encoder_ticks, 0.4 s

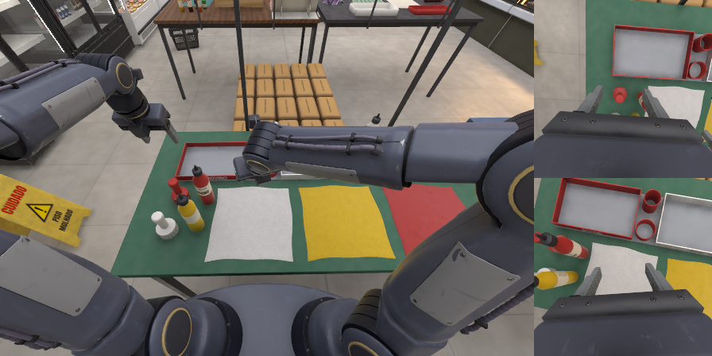R joints -39 22 7 108 -43 46 53, 421 32 190, 45 14 -88, 30 -96 0, 80. L joints 3 13 3 87 -22 64 4, 509 299 238, 29 0 -96, 0 -100 0, 72. Torso joints 441. Base. Head 0 52. Camera 48 0 648, 61 0 -79, 0 -100 0
1602,2294,2128,3282,1564,2570,2647,80,2085,2192,2087,3036,1798,2777,2089,72,441,0,0,2048,2047,2639

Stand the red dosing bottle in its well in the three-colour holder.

1603,2292,2128,3284,1564,2568,2646,80,2084,2192,2087,3037,1797,2777,2091,72,441,0,86,2047,2046,2639
